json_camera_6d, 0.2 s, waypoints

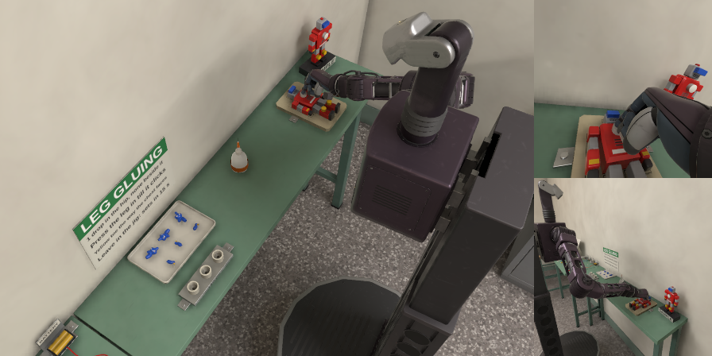R 113 -260 1626, -52 41 75, -38 -89 23, 0, tips 18 37 68, 14 40 105, 5 37 62, -8 33 56, -19 33 50. Base. Camera 1228, 0 -58 -81
{"arm": {"position": [0.113, -0.260, 1.626], "rotation": [-0.765, 0.166, -0.622, -0.382, -0.895, 0.230], "gripper": 0.000, "thumb": [0.018, 0.037, 0.068], "index": [0.014, 0.040, 0.105], "middle": [0.005, 0.037, 0.062], "ring": [-0.008, 0.033, 0.056], "little": [-0.019, 0.033, 0.050]}, "base": [0.000, 0.000, 0.000]}

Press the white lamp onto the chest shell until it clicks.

{"arm": {"position": [0.114, -0.255, 1.634], "rotation": [-0.775, 0.161, -0.611, -0.385, -0.887, 0.254], "gripper": 0.000, "thumb": [0.018, 0.037, 0.068], "index": [0.014, 0.041, 0.105], "middle": [0.005, 0.037, 0.062], "ring": [-0.008, 0.033, 0.056], "little": [-0.019, 0.033, 0.050]}, "base": [0.000, 0.000, 0.000]}
